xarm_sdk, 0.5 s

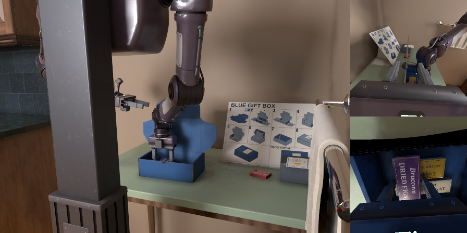R 399 42 819, 0 0 -100, 3 -100 0, 64. L 469 166 1058, 3 -98 -17, -100 -3 0, 44. Base. Camera -649 -485 1226, 90 40 -17, 40 -92 -3
right.set_servo_cartesian([399.4, 42.0, 819.0, -180.0, 0.0, 1.9])
right.set_gripper_position(497)
left.set_servo_cartesian([469.4, 165.5, 1058.4, -180.0, -79.9, -88.2])
left.set_gripper_position(341)
base.move(0.0, 0.0, 0.0)

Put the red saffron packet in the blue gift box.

right.set_servo_cartesian([397.1, 31.4, 889.8, -179.9, -0.1, 2.9])
left.set_servo_cartesian([469.4, 165.4, 1058.4, -180.1, -79.9, -88.1])
base.move(-0.1, 0.0, 0.0)
